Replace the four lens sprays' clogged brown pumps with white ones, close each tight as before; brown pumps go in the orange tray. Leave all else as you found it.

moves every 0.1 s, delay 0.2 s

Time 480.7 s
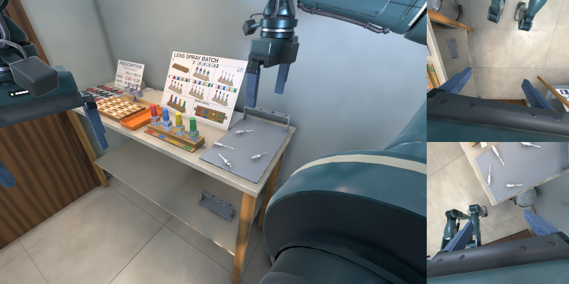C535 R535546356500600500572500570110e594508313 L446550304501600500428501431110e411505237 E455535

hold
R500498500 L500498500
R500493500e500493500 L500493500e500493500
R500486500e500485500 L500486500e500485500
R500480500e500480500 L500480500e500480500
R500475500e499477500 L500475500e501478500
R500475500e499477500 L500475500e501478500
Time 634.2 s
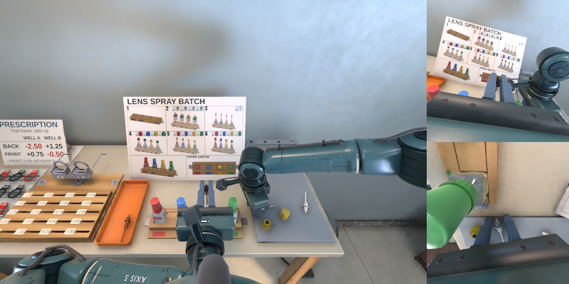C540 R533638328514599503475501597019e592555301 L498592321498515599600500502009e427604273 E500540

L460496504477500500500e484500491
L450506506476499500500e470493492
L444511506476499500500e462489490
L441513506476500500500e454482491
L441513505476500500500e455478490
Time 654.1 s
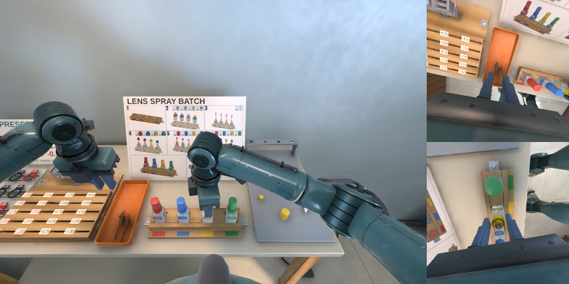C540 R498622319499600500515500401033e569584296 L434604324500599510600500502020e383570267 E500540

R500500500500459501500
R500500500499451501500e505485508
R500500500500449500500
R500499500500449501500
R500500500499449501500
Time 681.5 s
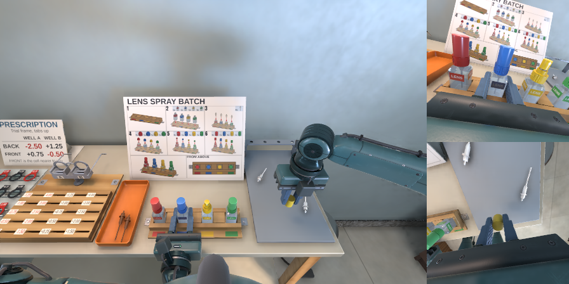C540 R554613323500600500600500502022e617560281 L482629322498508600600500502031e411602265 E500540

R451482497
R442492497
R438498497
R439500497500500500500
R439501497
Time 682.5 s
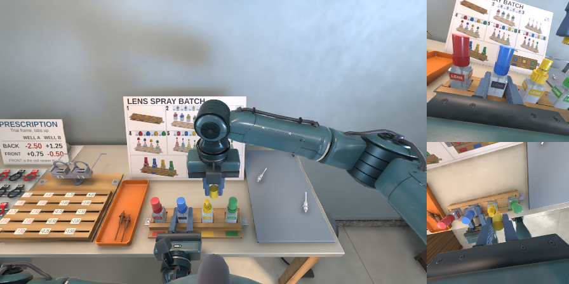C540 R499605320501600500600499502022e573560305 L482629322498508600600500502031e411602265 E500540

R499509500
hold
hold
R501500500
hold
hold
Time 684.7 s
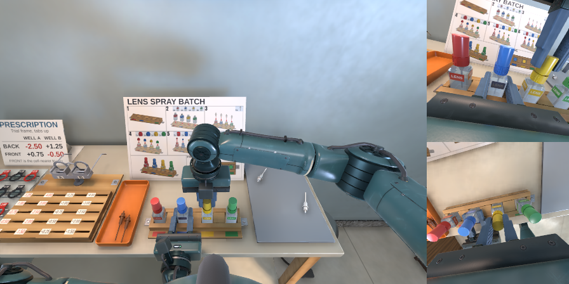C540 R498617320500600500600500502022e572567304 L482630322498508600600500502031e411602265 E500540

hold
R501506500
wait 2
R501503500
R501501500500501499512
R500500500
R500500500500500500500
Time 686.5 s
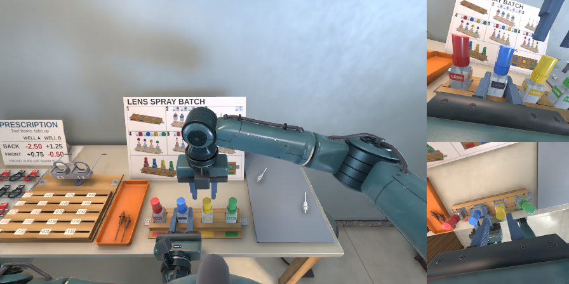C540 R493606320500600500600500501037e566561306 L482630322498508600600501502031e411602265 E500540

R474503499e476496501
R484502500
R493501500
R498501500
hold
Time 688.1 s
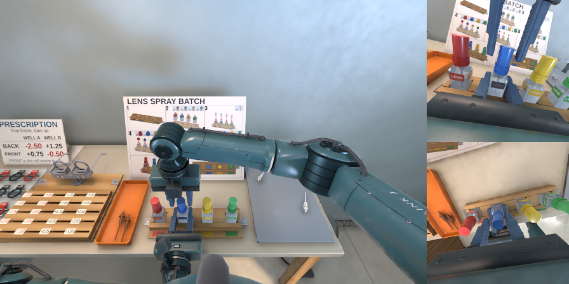C540 R480617320500600500600500501037e555565305 L482629322498508600600500502031e411602265 E500540

R500500500500500500476
R500500500
hold
hold
hold
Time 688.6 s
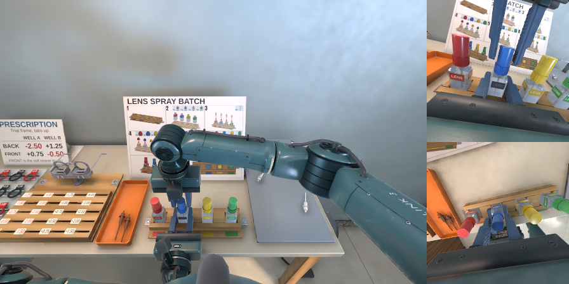C540 R480617320500600500600500501023e555565305 L482629322498508600600501502031e411602265 E500540

hold
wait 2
R500494500
R500486500
R500473500
R502464500
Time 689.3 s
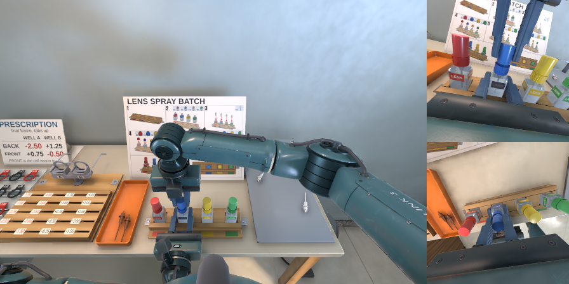C540 R480614320500600500600500501022e555564305 L482629322498508600600500502031e411602265 E500540

R509465501
R520473501
R535485501e534491502
R549495502e548493499
R559499503e559490494
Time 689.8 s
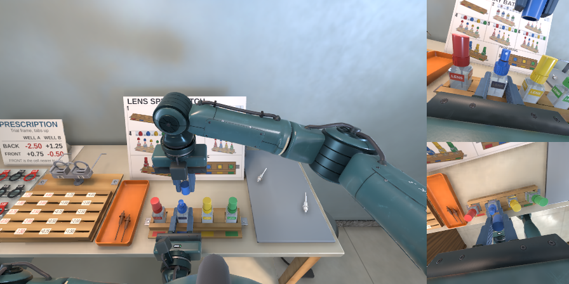C540 R492599320500600501600500501022e563557307 L482629322498508600600500502031e411602265 E500540

R562500503e561492488
R564500503e559496482
R564501502e557498477
R564501502e555497472
R563502503
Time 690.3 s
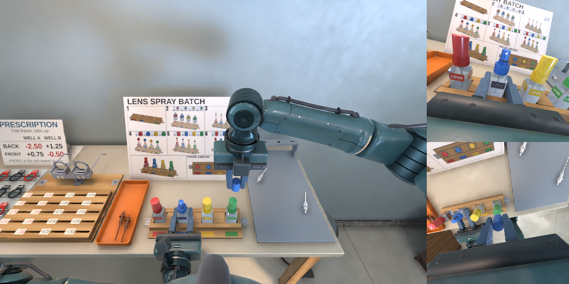C540 R523599322500600500600500501022e596554299 L482629322498508600600500502031e411602265 E500540

R559509503
R553520502500500500500
R540534502
R525546501
R512555501
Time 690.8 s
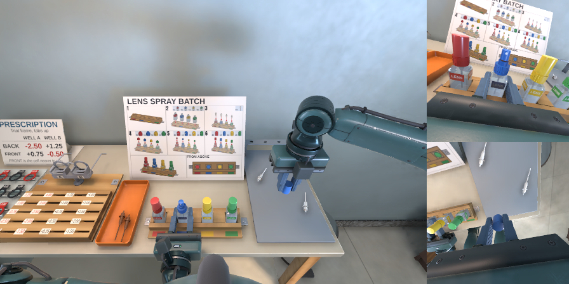C540 R553608323500600500600500501022e617556282 L482629322498508600600501502031e410602266 E500540

R504556501
R501547500
R500534500
R499522500
R500513499
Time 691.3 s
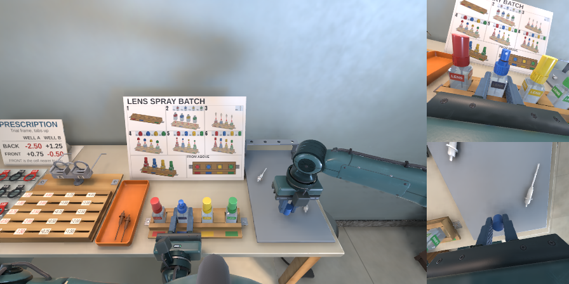C540 R556635324500600500600500502022e617566279 L482629322498508600600501502031e411602265 E500540

R500506499
hold
hold
R500500501500500500511
hold
hold
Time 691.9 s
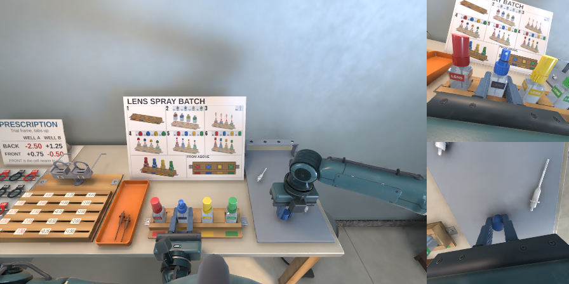C540 R556638323500600500600500502022e616567279 L482629322498508600600500502031e411602265 E500540

hold
R500496500
R500489500
R500477500
R500463500
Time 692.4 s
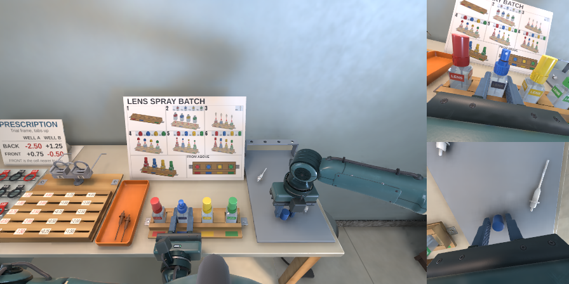C540 R556636324500600500600500502033e617566279 L482629322498508600600500502031e411602265 E500540

R497451500
R491445499
R480450499499500500494
R466461499e480487525
R453475498
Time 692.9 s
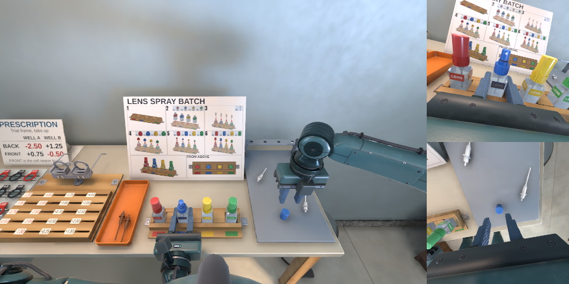C540 R554612323500600501600500501031e616559282 L482629322498508600600501502031e411602266 E500540

R443489497
R437497497
R437500498
R436501498
R436501497e442498521
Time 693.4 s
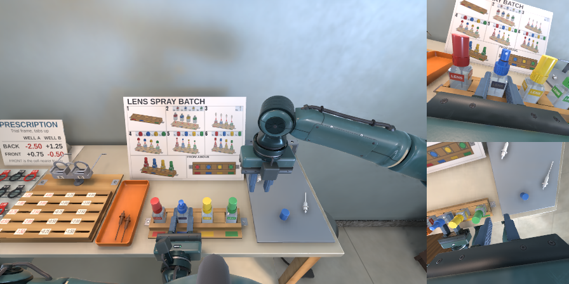C540 R521603322500600500600500501027e593559300 L482629322498508600600500502031e411602265 E500540

R436500497e442497516
R438500498
R446504498
R460510498
R475519499
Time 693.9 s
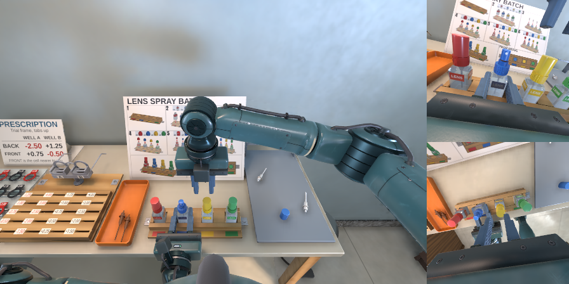C540 R487603320500600500600500501027e562558307 L482629322498508600600500502031e411602265 E500540

R489528500
R497528500
R499520500
R500512500500500500480
hold
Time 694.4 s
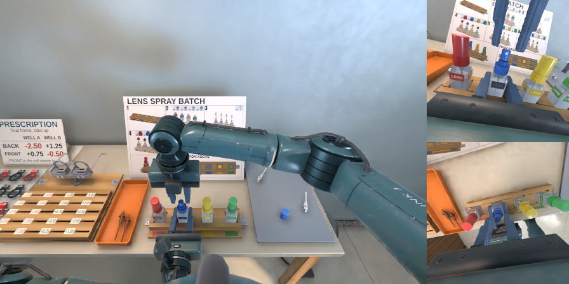C540 R480615319500600500600500501027e555564305 L482629322498508600600501502031e411602265 E500540

hold
hold
hold
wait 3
R500494500
R500486501
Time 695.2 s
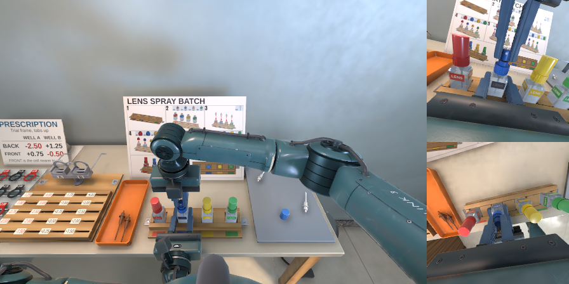C540 R480616320500600500600500501013e555565305 L482629322498508600600500502031e411602265 E500540

R501475501e501485504
R505470501
R516475504
R528484507
R542493511
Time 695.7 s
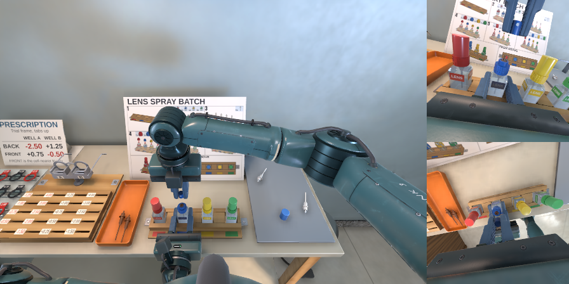C540 R485604321500600500600500501013e558559307 L482630322498508600600500502031e411602265 E500540

R552498514
R557500515
R558500515e550496489
R559501515e548495486
R557503515e544497483
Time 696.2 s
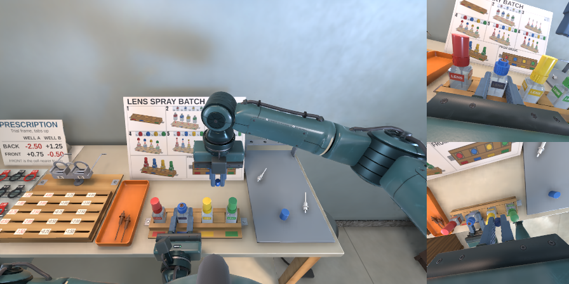C540 R512603328500600500600500501013e583558304 L482629322498508600600500502031e411602265 E500540

R554510515
R547520512500499500500
R535534509
R522544506
R511551503
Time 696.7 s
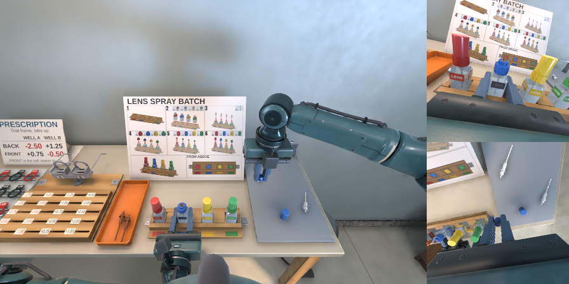C540 R538612335500600499600500502013e602560294 L482629322498508600600501502031e410602266 E500540

R503552501e497519495
R500543500e495515497
R500531500501501500500e496511498
R500519500
R499511499500500500500
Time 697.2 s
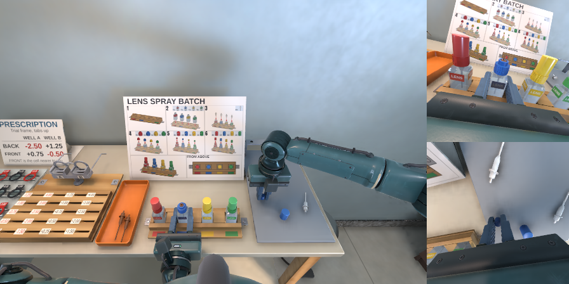C540 R541637336500600500600500502013e602569291 L482629322498508600600500502031e411602265 E500540

R500505500
R500502500
hold
hold
R500500500
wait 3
R500500500500500500511
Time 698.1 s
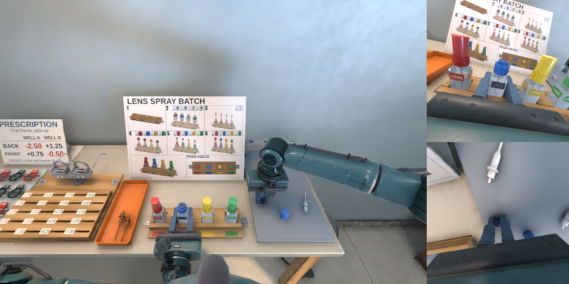C540 R541639336500600500600500502013e601570291 L482629322498508600600500502031e411602265 E500540

hold
hold
hold
R500498500
R500492500
R500482501500501500500
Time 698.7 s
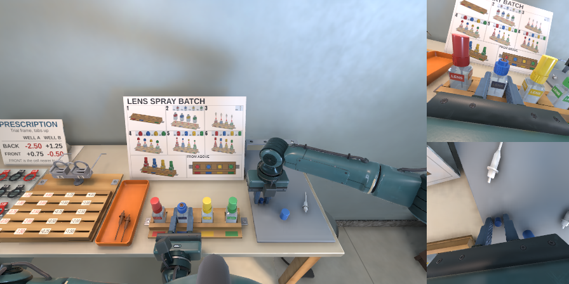C540 R541639336500600500600500502024e601570291 L482629322498508600600500502031e411602265 E500540

R500467501500503500500
R498454499500506500500
R495445499500514500500
R489446497499520500514e497479509
R476454494499523500500
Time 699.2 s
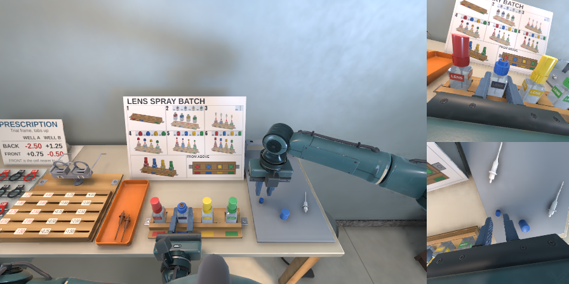C540 R541622336500600500600500494024e603563292 L482629322498508600600501502031e411602265 E500540

R462468490500524499500
R450482487500525499500
R443493485499524499500
R440498484499523500500
R438500484500522500500
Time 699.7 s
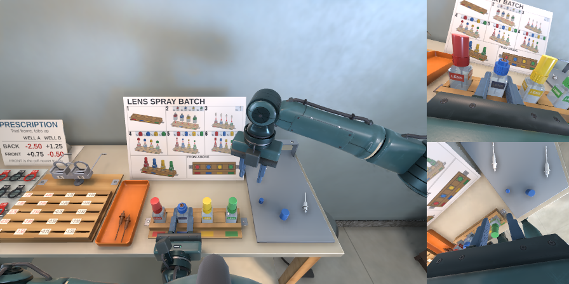C540 R518603330500600500585500447038e588560302 L482629322498508600600500502031e411602265 E500540

R439501484500522500500e447501511
R443502485500521500500
R451503488501520500500
R464510491501518500500
R479523494500515500500
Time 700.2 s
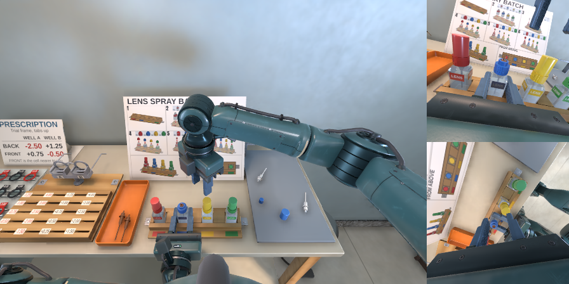C540 R489603322500600500560499420038e560561306 L482629322498508600600500502031e411602265 E500540

R489534497500513500500
R496537499500513501500
R500532500500510500500
R501522500500505500500
R500512500500502500478
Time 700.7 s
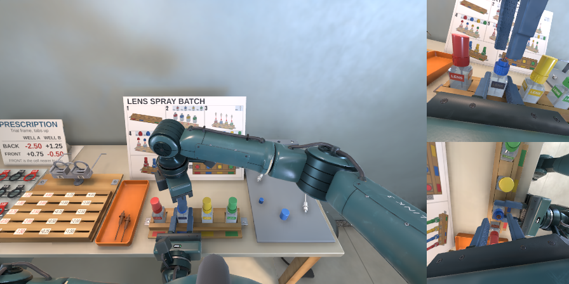C540 R480618320500600500535499406038e554570303 L482629322498508600600500502031e411602265 E500540

R500505500
hold
hold
hold
hold
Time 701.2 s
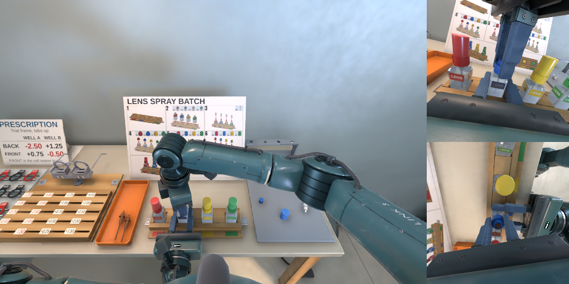C540 R480623319501600499532499405024e554572303 L482629323498508600600500502031e411602266 E500540

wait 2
R500499501501477501500e502491504
R500499501500454502500
R499499501500446502500
R499499501500446501500
R499499501500446501500
R499499501500447502500e501489504
